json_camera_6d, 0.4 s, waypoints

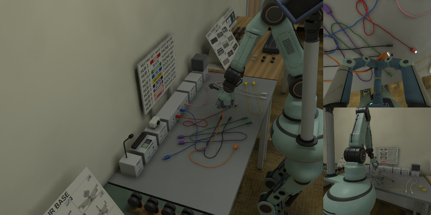R 328 -4 1816, -9 62 78, 84 -37 39, 1, tips 0 -7 133, 6 4 129, -8 7 133. Base. Camera 1977, -9 -83 -55
{"arm": {"position": [0.328, -0.004, 1.816], "rotation": [-0.531, -0.694, 0.486, 0.842, -0.371, 0.391], "gripper": 0.001, "thumb": [0.000, -0.007, 0.133], "index": [0.006, 0.004, 0.129], "middle": [-0.008, 0.007, 0.133]}, "base": [0.000, 0.000, 0.000]}

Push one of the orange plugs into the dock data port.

{"arm": {"position": [0.327, -0.067, 1.904], "rotation": [-0.658, -0.655, 0.372, 0.736, -0.454, 0.502], "gripper": 0.000, "thumb": [0.000, 0.003, 0.125], "index": [-0.001, -0.001, 0.123], "middle": [0.005, -0.003, 0.122]}, "base": [0.000, 0.000, 0.000]}
